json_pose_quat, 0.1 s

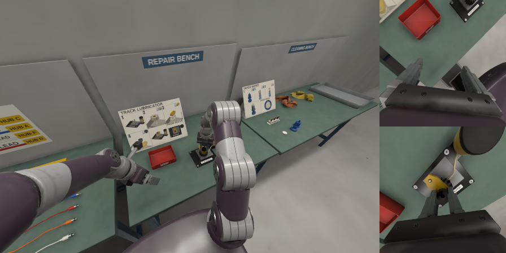R 450 -325 80, 0 0 -100, -55 -84 0, 28. L 327 26 225, 19 -34 -92, -80 -59 6, 94. Base. Camera 18 -34 735, 68 -30 -67, -40 -92 0
{"right": {"position": [0.450, -0.325, 0.080], "rotation": [0.001, -0.958, 0.286, 0.001], "gripper": 0.028}, "left": {"position": [0.327, 0.026, 0.225], "rotation": [0.115, 0.878, -0.435, 0.165], "gripper": 0.094}, "base": [0.000, 0.000, 0.000]}

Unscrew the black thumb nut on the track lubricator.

{"right": {"position": [0.450, -0.325, 0.078], "rotation": [0.001, -0.963, 0.269, 0.002], "gripper": 0.000}}
